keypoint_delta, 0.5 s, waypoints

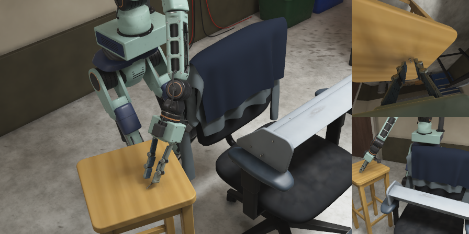R -152 989 1043, -36 82 -45, 77 -1 -64, 26. Camera 1757, -5 59 80, 100 8 0

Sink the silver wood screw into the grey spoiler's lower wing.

R508515511482474477482475477
